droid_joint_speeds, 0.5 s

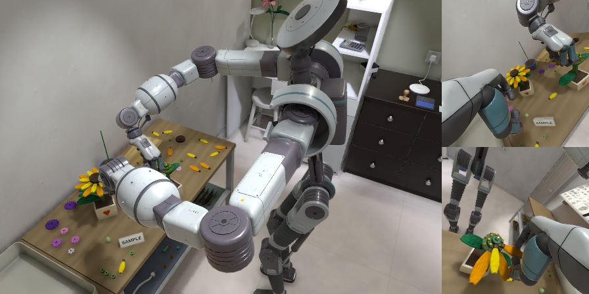R joints 96 7 -102 72 -52 75 82, 597 184 209, -1 6 -100, -88 47 4, 10, tips 24 36 133, 26 78 135, 9 54 88. L joints 107 84 -104 112 88 -44 -3, 602 439 303, 0 0 -100, -87 49 0, 14, tips 24 -34 133, 26 -82 135, 9 -54 93. Torso joints 545. Base. Camera -27 1146 1271, 24 -73 -64, -95 -31 0

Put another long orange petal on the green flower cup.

[-0.03, -0.04, -0.01, -0.03, -0.01, -0.02, 0.00, 0.93, 0.000, 0.000, 0.000, 0.000, 0.000, 0.000, 0.000, 0.000, 0.000, 0.00, 0.00, 0.00, 0.00, 0.00, 0.00, 0.00, 0.88, 0.000, 0.000, 0.000, 0.000, 0.000, 0.000, 0.000, 0.000, 0.000, 0.000, 0.000, 0.000, 0.000]
